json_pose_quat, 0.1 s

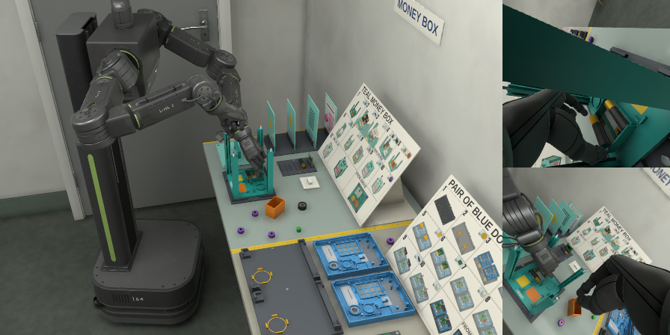R 429 -331 258, 0 0 -100, 88 48 0, 0, tips 11 33 104, 17 42 105, 5 37 60, -8 34 53, -18 33 48. L 501 -204 43, 45 7 -89, -28 96 -6, 36, tips 12 -5 105, 12 -70 105, 5 -38 53, -9 -36 47, -18 -35 43. Base. Camera 578 -1679 1092, -6 81 -58, 100 6 -2
{"right": {"position": [0.429, -0.331, 0.258], "rotation": [0.001, -0.508, -0.861, 0.000], "gripper": 0.000, "thumb": [0.011, 0.033, 0.104], "index": [0.017, 0.042, 0.105], "middle": [0.005, 0.037, 0.060], "ring": [-0.008, 0.034, 0.053], "little": [-0.018, 0.033, 0.048]}, "left": {"position": [0.501, -0.204, 0.043], "rotation": [0.234, -0.143, 0.962, 0.002], "gripper": 0.036, "thumb": [0.012, -0.005, 0.105], "index": [0.012, -0.070, 0.105], "middle": [0.005, -0.038, 0.053], "ring": [-0.009, -0.036, 0.047], "little": [-0.018, -0.035, 0.043]}, "base": [0.000, 0.000, 0.000]}

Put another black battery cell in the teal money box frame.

{"right": {"position": [0.429, -0.330, 0.258], "gripper": 0.001, "thumb": [0.011, 0.028, 0.104], "index": [0.016, 0.052, 0.106], "middle": [0.005, 0.037, 0.063], "ring": [-0.008, 0.034, 0.055], "little": [-0.018, 0.033, 0.049]}, "left": {"position": [0.502, -0.203, 0.080], "rotation": [0.233, -0.143, 0.962, 0.002], "gripper": 0.037, "middle": [0.005, -0.038, 0.054], "ring": [-0.009, -0.036, 0.048], "little": [-0.018, -0.035, 0.044]}}
